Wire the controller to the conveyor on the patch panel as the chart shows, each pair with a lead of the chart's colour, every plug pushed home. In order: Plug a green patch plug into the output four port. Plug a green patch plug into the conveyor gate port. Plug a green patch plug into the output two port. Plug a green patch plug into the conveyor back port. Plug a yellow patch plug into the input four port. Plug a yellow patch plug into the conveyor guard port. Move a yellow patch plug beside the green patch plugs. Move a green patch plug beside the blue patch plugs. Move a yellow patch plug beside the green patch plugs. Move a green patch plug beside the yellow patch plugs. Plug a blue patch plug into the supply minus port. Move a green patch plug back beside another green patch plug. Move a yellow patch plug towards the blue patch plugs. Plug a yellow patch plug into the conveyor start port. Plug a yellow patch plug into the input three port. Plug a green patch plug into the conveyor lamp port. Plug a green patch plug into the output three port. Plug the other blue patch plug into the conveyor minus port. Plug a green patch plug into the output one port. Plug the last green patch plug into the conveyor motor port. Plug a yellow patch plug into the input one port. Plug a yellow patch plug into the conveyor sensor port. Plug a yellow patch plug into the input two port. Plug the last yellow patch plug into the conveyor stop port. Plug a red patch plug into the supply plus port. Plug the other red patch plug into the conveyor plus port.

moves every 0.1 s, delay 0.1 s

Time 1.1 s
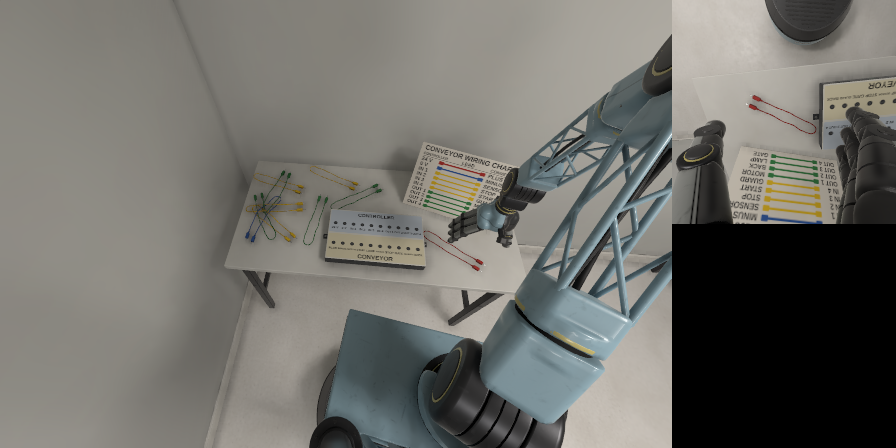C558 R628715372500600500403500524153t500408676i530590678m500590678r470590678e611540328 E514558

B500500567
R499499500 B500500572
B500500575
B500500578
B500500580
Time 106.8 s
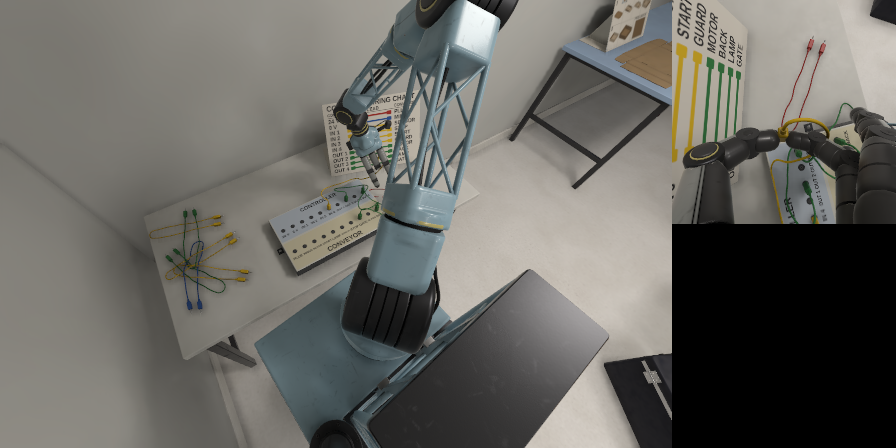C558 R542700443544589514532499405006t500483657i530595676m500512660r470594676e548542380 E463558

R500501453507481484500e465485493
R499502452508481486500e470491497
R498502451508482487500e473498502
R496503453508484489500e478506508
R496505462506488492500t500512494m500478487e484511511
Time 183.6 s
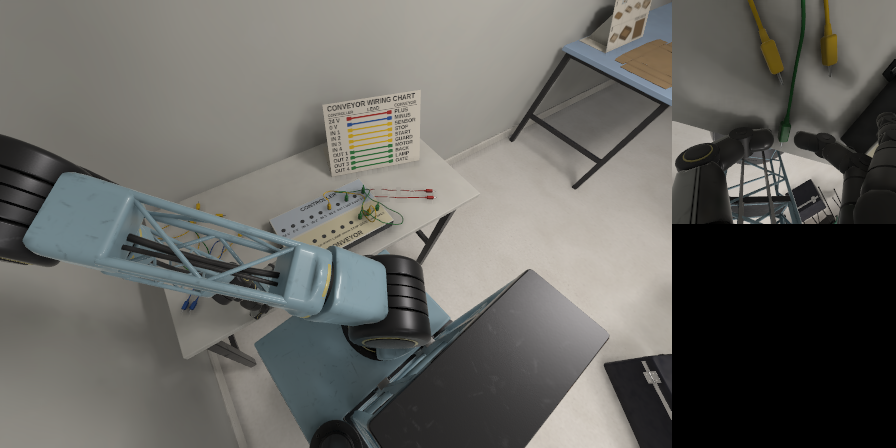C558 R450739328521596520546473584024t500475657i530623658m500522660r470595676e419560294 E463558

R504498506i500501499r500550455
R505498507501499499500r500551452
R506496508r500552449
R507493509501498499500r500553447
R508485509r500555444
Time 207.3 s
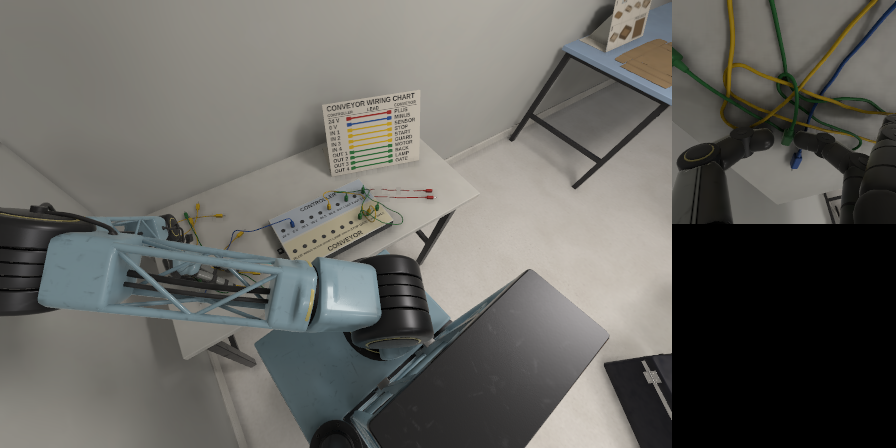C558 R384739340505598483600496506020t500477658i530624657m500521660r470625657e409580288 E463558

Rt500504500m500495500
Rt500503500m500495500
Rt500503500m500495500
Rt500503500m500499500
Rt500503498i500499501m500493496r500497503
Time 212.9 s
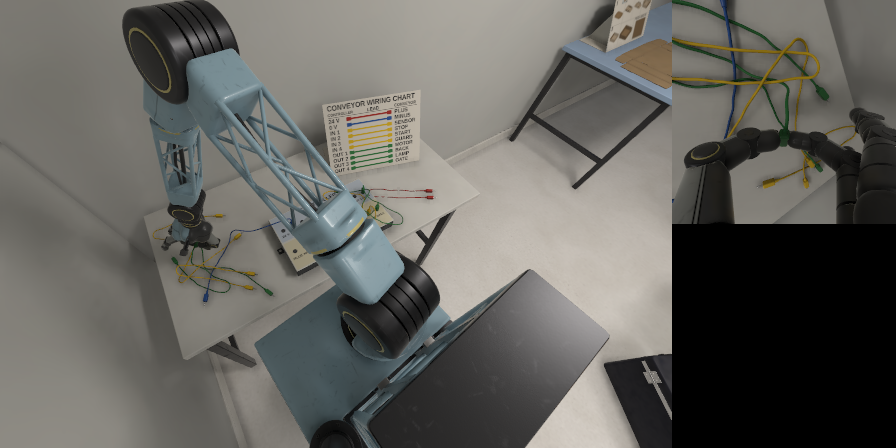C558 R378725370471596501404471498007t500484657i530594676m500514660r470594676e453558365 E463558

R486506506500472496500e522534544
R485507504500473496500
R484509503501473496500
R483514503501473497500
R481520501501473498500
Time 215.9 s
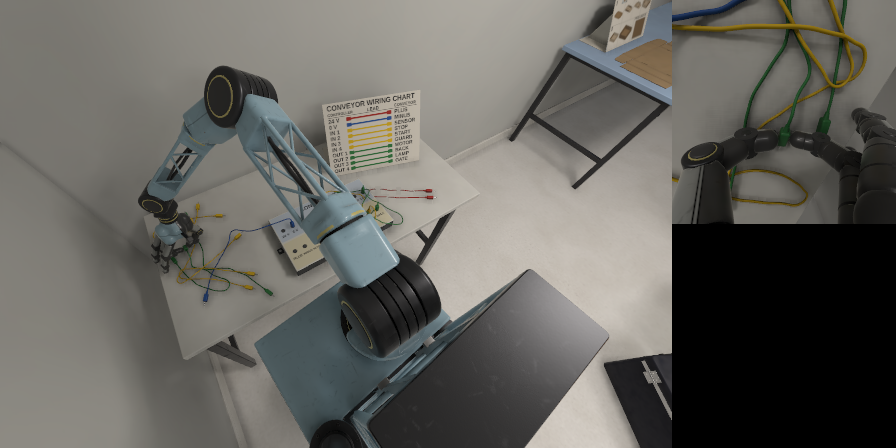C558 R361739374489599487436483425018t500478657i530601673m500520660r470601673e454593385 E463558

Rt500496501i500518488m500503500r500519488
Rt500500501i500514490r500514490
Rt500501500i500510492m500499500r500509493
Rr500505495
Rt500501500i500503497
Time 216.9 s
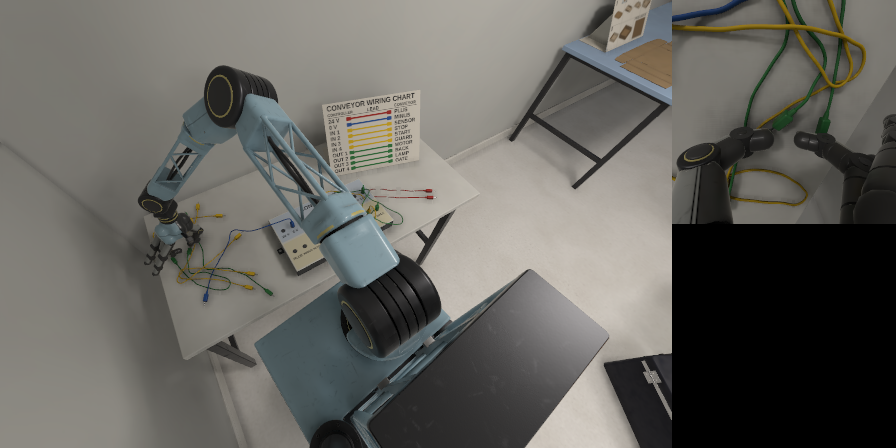C558 R361738374489599487436483425024t500476658i530624657m500522660r470623658e454592385 E463558

R500477500r500501499
R502464499499502499500r500501499
R506452497498508497500e516468498
R513452495495515495500r500502498e518467498
R518463493493522494500e518471498
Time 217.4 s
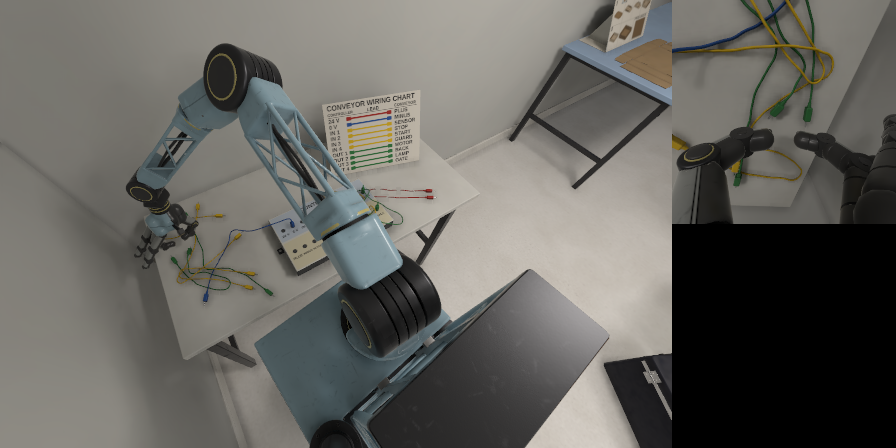C558 R364720373491599486428483433024t500476658i530624657m500522660r470623659e460578384 E463558

R521475492492526494500
R522484492491527494500
R522487492490527495500r500503497
R522491492489526497500
R523493492489526498500
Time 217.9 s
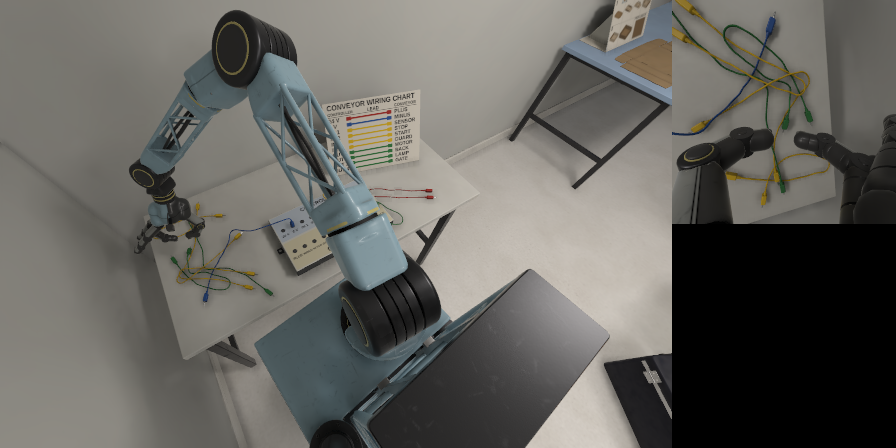C558 R375710368489596475404483477024t500476658i530624657m500522660r470623659e470568384 E463558

R523495492489527499500
R520497492490524499500
R516499494492518500500
R510499497495511501500
R504499498498505501500
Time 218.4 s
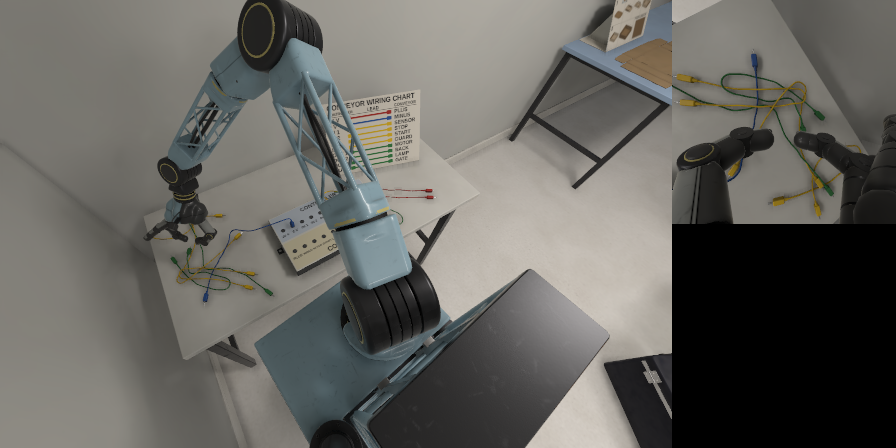C558 R384709365479592467403483516024t500476658i530624657m500522660r470622659e480563387 E463558

R501500499499501500500
hold
hold
hold
hold
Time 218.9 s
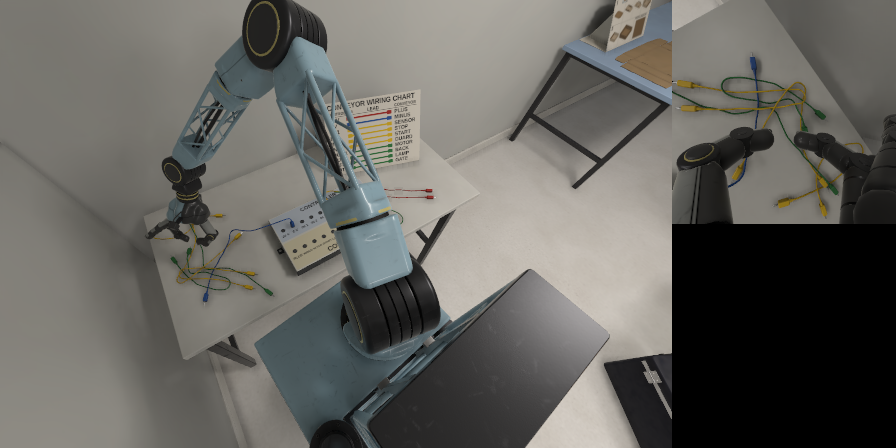C558 R384709365478592466403483517024t500476658i530624657m500522660r470622659e481564388 E463558

R499502509502504499500
R499504520504509498500
R497506532506514497500
R497509540508518495500
R496510545509520494500
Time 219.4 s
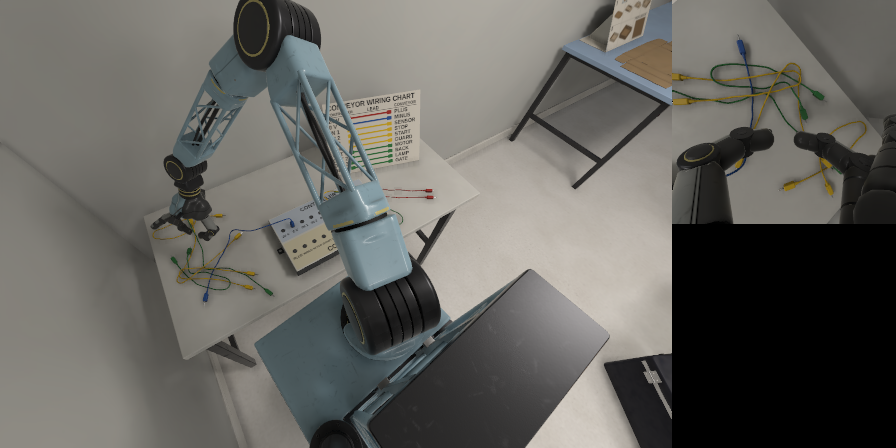C558 R383711377477595477407486534024t500476658i530624657m500522660r470622659e476560383 E463558

R496509546510520494500
R497511546509520493500e468497479
R497514545509519492500e466504480
R499525537508515492500
R501536525507511492500
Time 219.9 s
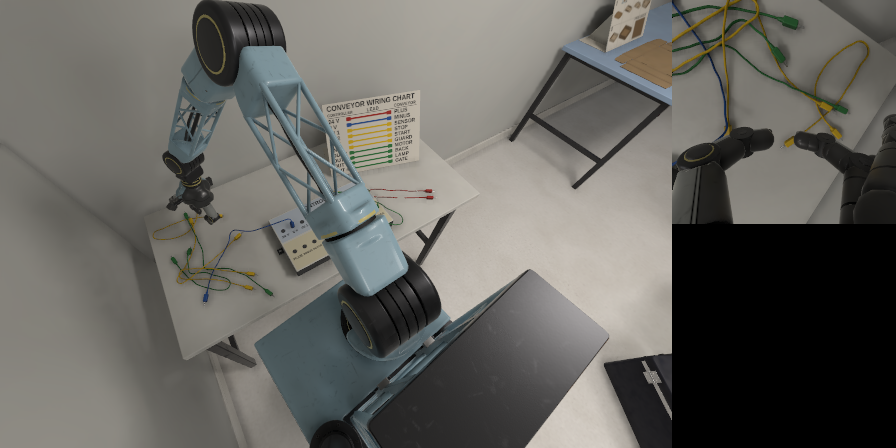C558 R382719400485599497421490561024t500476658i530624657m500522660r470622659e461562374 E463558

R507544512506506492500
R512544500505502493500
R523531485503500495500
R533514473
R539502466501500498500
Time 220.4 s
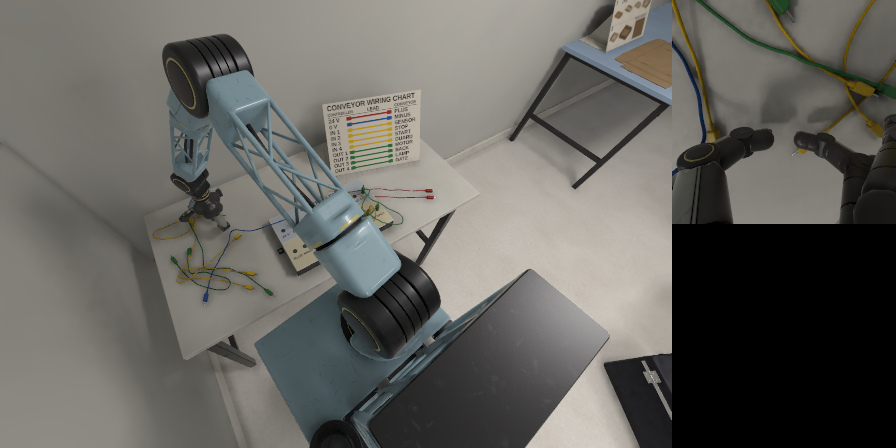C558 R391736398495600503424495565024t500476658i530624657m500522660r470622659e449569369 E463558

R538498465500500498500
R531498472499500498500
R522499480
R512499490
hold
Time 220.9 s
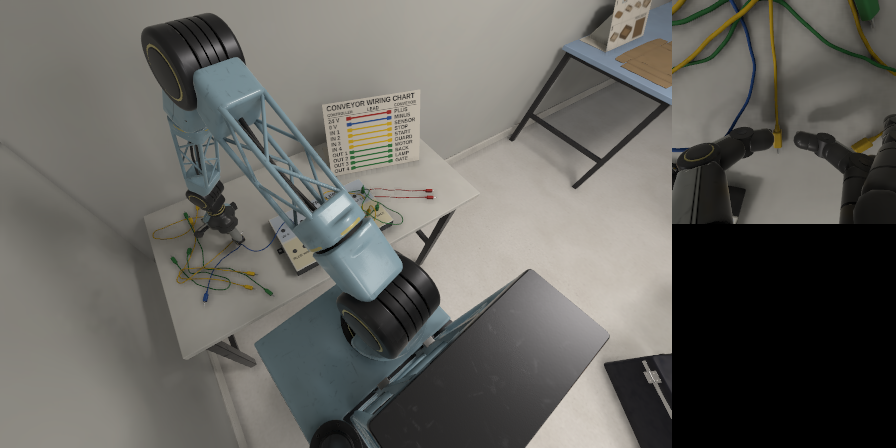C558 R404736385497600503424496565024t500476658i530624657m500522660r470622659e449561363 E463558

hold
hold
hold
hold
hold
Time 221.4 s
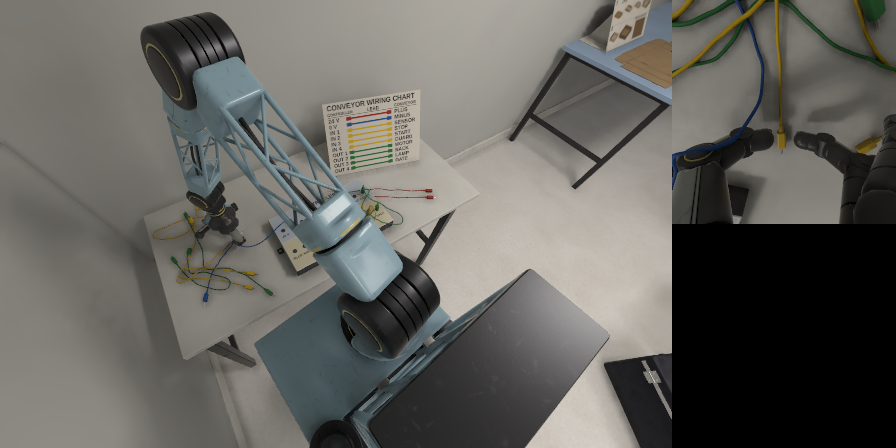C558 R405736385497600502424496565024t500476658i530624657m500522660r470622659e449561363 E463558

hold
R502503501499498499500
R504506503498496498500
R506507504497495497500
R505506504498495497500
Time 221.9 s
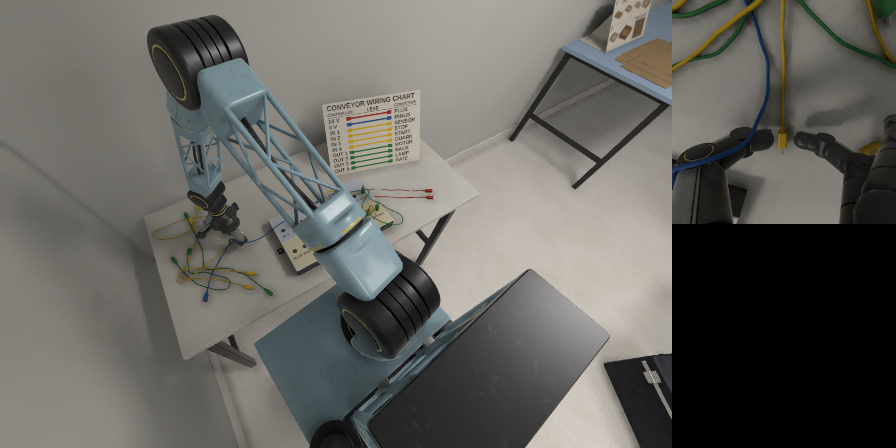C558 R406738386500600500421500561024t500476658i530624657m500522660r470622659e450563366 E463558

R503506502
R501507500r500502498
R500508499r500502498
R500508500t500502500m500498500r500501499
R500508500t500505500m500495500
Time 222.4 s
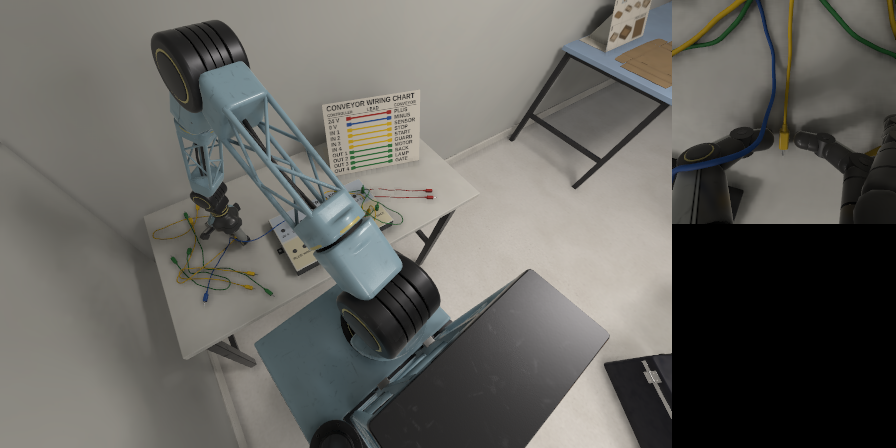C558 R407740387499600501420499560023t500476658i530624657m500522660r470625656e449564366 E463558

R500508500m500495500
Rt500504500m500495500
Rt500503500m500495500r500498502
Rt500503500m500495500
Rt500503500m500495500
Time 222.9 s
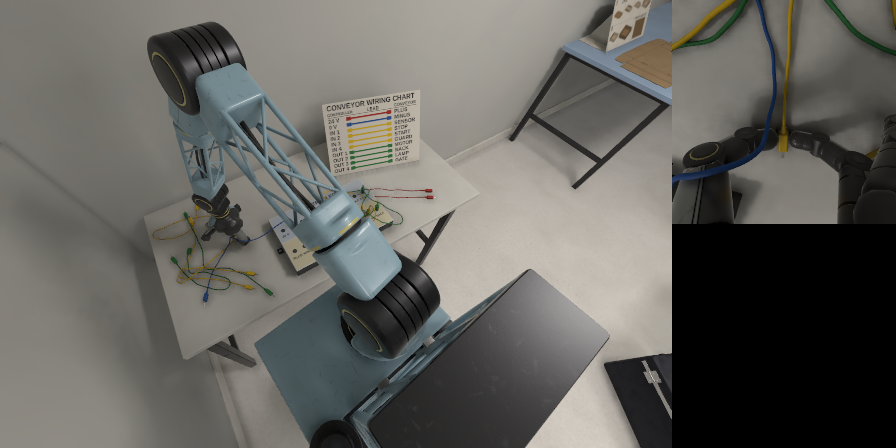C558 R407741387498600502420497559010t500481658i530624657m500515661r470627654e448565366 E463558

Rt500502499m500496498r500497503
Rt500508495i500495504m500487492r500494506
R499505500496500497500t500513492i500493506m500479487r500490509
Rt500514491i500492506m500477485r500490508
Ri500492506r500491508
Ri500492506m500478486
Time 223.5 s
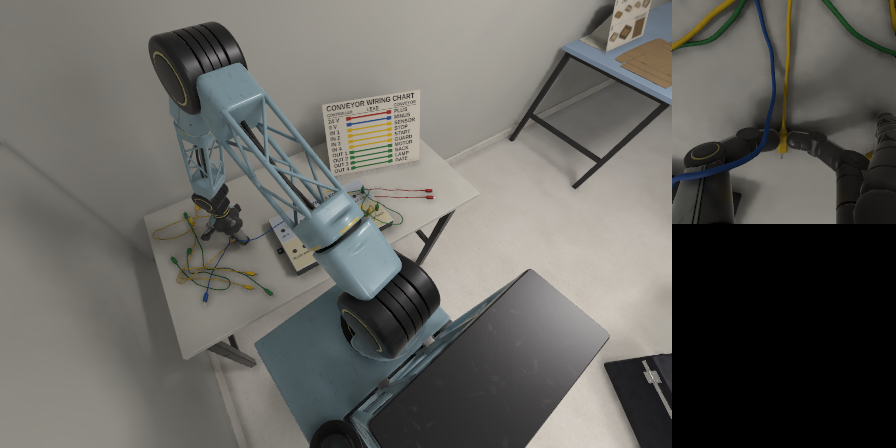C558 R406741387498600502420497560007t500483657i530616663m500513659r470627655e448565366 E463558

R499504500496499497500i500492505r500493506
R491498505497498498500i500492505
R481491511498496500500i500492505r500493506
R469479516500495502500i500492505r500493506
R463465518502497505500i500492504r500492506
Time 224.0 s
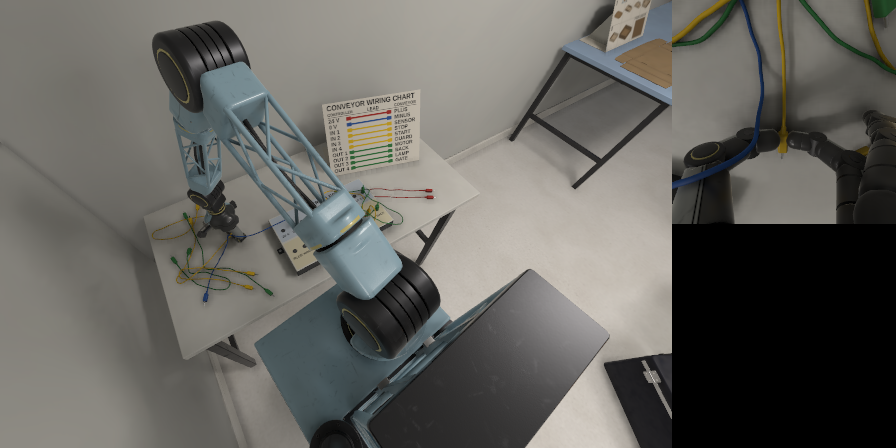C558 R400736390496600502417495556007t500483657i530605671m500513659r470620661e451564367 E463558

R463453508502501504500i500492504r500492506e509477491
R466447496501506502500i500493504r500492506e506471482
R469444488500509500500i500495503r500492505e502469474
R471444485500510499500i500496502r500492505e501469471
R473445483500511499500r500492505e501471470
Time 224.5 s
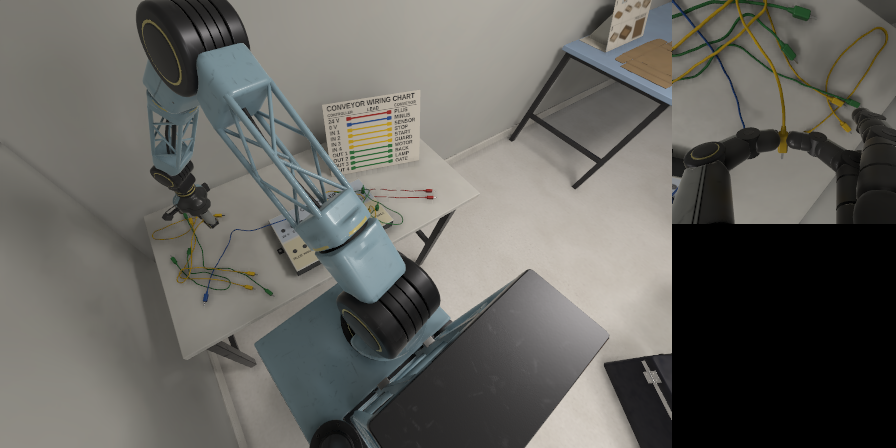C558 R382710389493600505424491564007t500483657i530596676m500513659r470608669e453550357 E463558

R475447479500512500500r500492505e502472469
R481452468500514500500r500492504e502471465
R487457458499515500500e502471461
R492464449499517501500r500495502e503471458
R496469446499518502500r500496502
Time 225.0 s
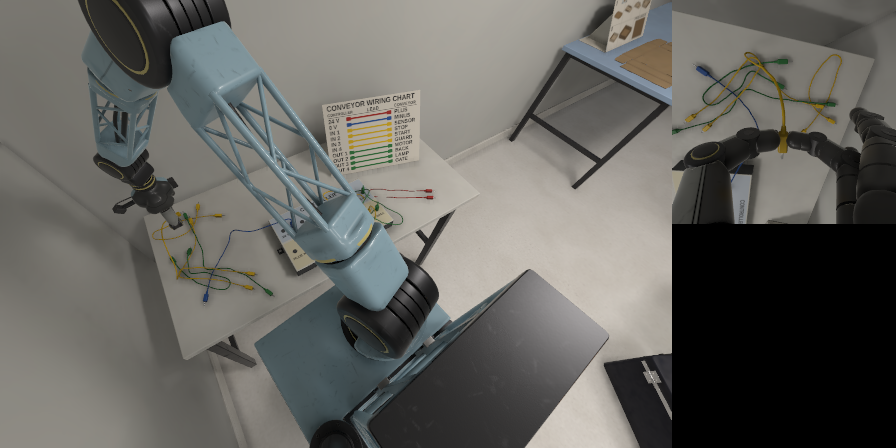C558 R373686371493600507443491582007t500483657i530594676m500513659r470597675e455535338 E463558

R499473443499518501500
R500475442499518501500
R503482441499517501500
R508490441499516501500
R516504443500513501500
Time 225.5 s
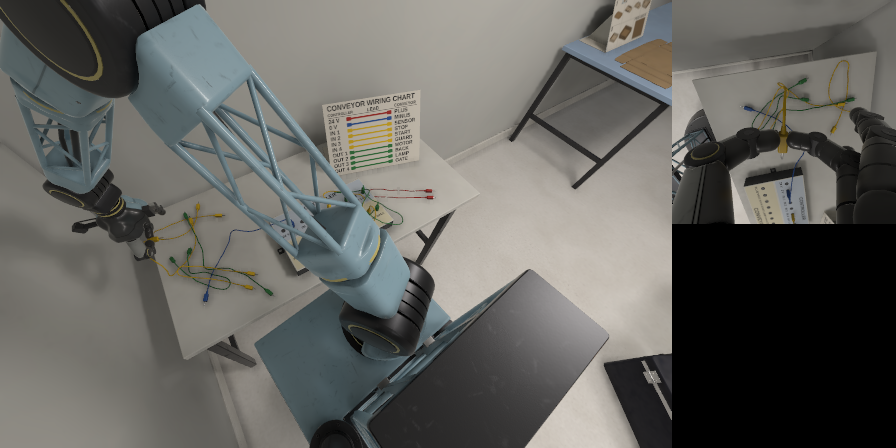C558 R374675341492599507472491596007t500483657i530594676m500513659r470594677e458523315 E463558

R522517446500510500500
R526528449500508500500
R528532453500507500500
R529535455500506499500
R529537457500506499500
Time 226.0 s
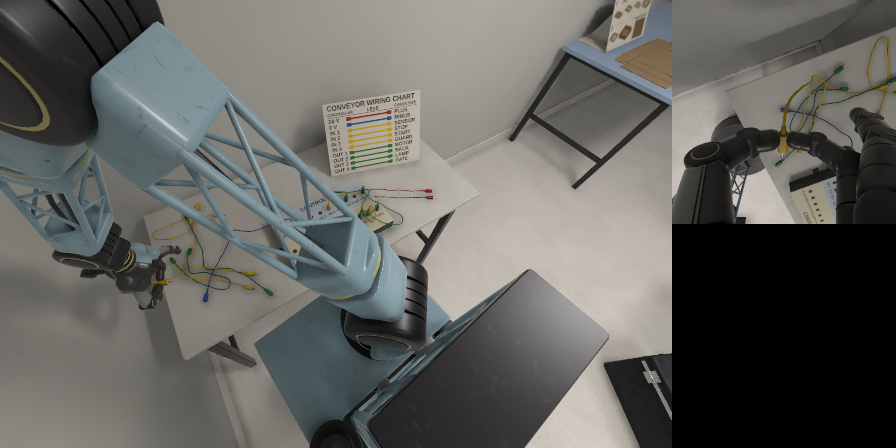C558 R387688315493599509487490599007t500483657i530594676m500513659r470594677e454522298 E463558

R528543463501505500500
R526548471501504500500
R522554483501503500500
R519559493501502500500
R518561500502502500500
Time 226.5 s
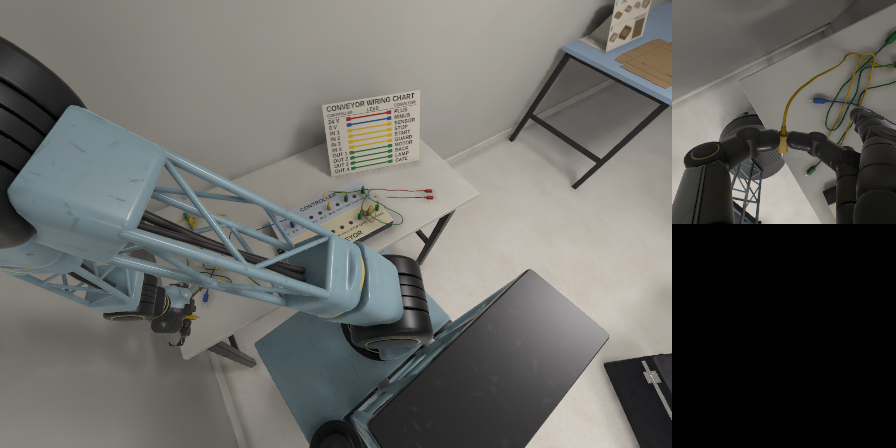C558 R400715302494599511494489599007t500483657i530594676m500513659r470594677e438536284 E463558

R517559501
R513549501502501501500
R509536502
R505518501
R502505500500500500500
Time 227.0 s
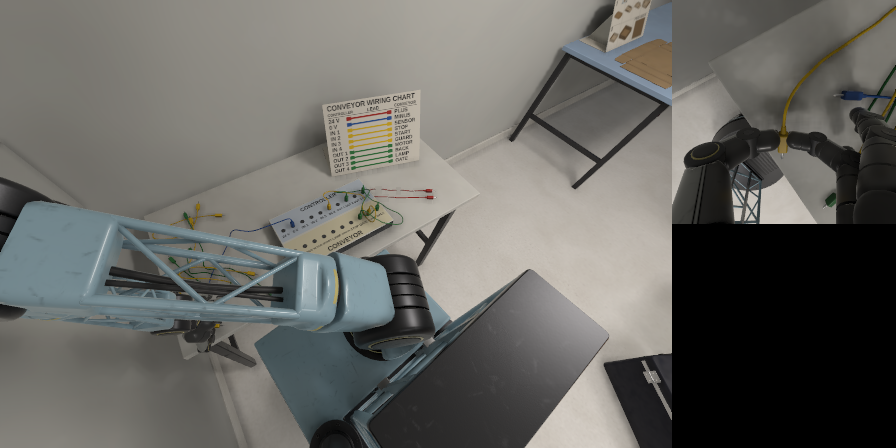C558 R406737303494599513496486599007t500483657i530594676m500513659r470594677e423555277 E463558

R501500500
hold
hold
hold
R501504500502500503500
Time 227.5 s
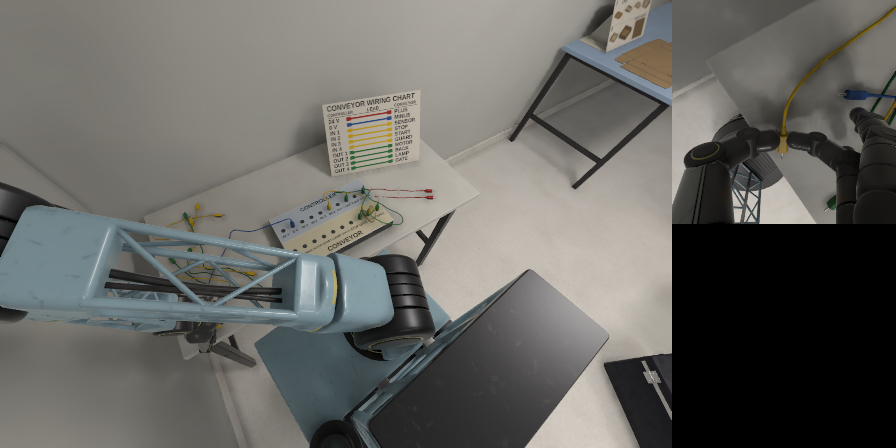C558 R406737303494599513496486599007t500483657i530594676m500513659r470594677e423555277 E463558

R501508500504500505500
R500507500
R499502500
R500500502501500501500
hold
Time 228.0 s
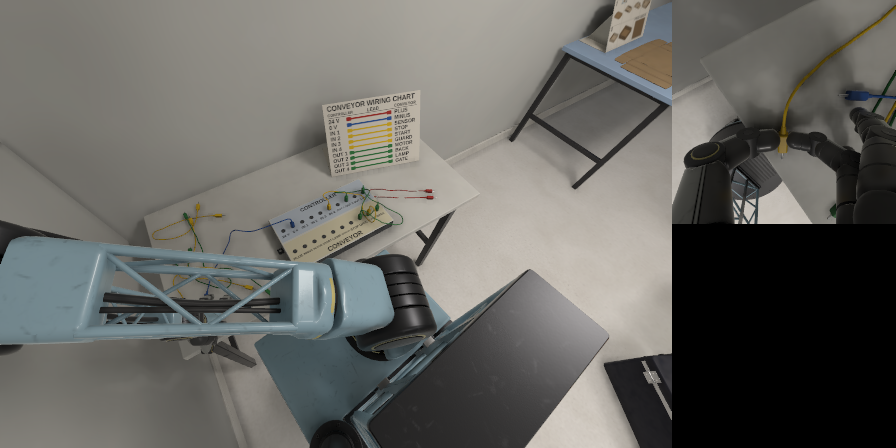C558 R406740303490598517497483598007t500483657i530594676m500513659r470594677e422558269 E463558

hold
hold
hold
hold
Rt500507497m500488494
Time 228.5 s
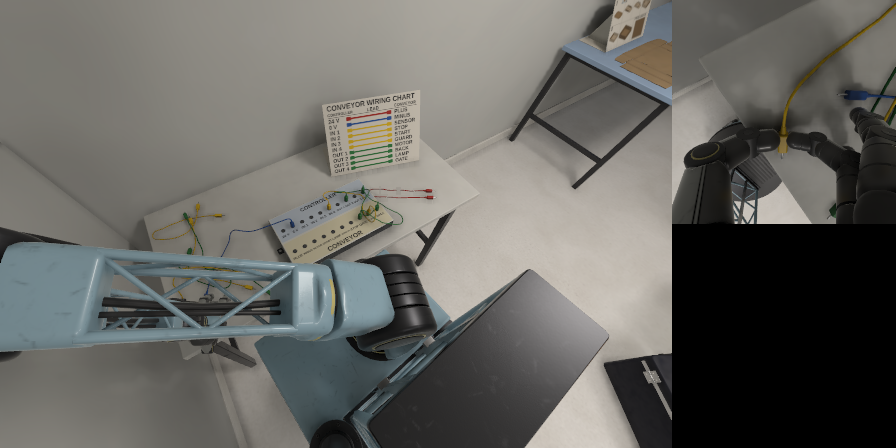C558 R406740303489598518497482598007t500483657i530594676m500513659r470594677e422558269 E463558

Rt500501500m500499500
Rt500499500m500500501
Rm500500499
Rt500499499m500500499
Rt500499499
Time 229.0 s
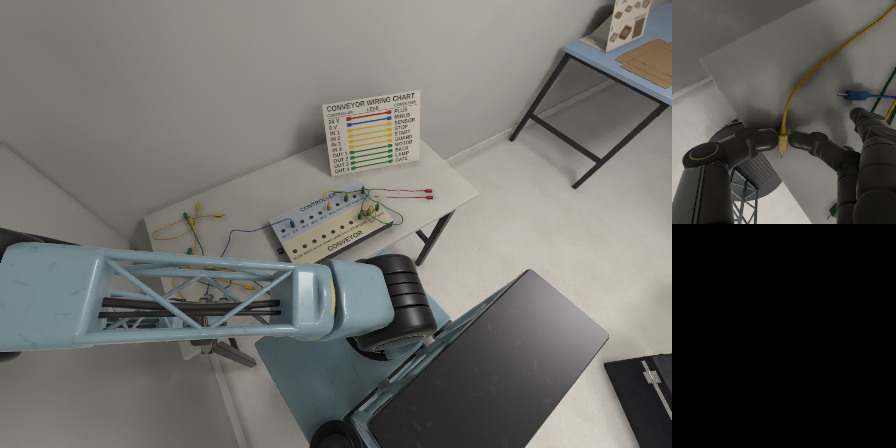C558 R406740303489598518497482598011t500481657i530594676m500515660r470594677e422558269 E463558

Rt500495500i500502499m500504499r500502499
Rt500492501i500515492m500508499r500516492
Ri500520489m500508500r500523487
Rt500497501i500517490m500504501r500522486
Ri500514490r500515489
